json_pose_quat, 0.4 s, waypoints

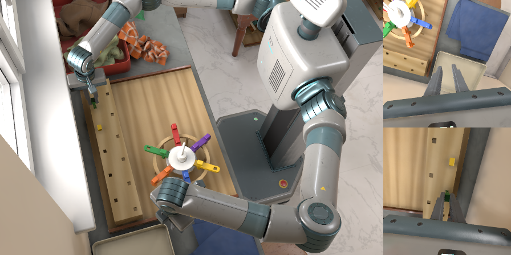R 761 -167 132, 0 0 -100, 100 1 0, 15. L 611 406 289, 0 0 -100, -43 90 0, 28. Base. Camera 717 677 1465, -20 -42 -89, -95 29 7
{"right": {"position": [0.761, -0.167, 0.132], "rotation": [0.000, 0.705, 0.710, 0.001], "gripper": 0.015}, "left": {"position": [0.611, 0.406, 0.289], "rotation": [0.001, -0.222, 0.975, -0.001], "gripper": 0.028}, "base": [0.000, 0.000, 0.000]}

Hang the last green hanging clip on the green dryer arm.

{"right": {"position": [0.693, -0.066, 0.171], "rotation": [0.001, 0.545, 0.839, -0.003], "gripper": 0.000}}
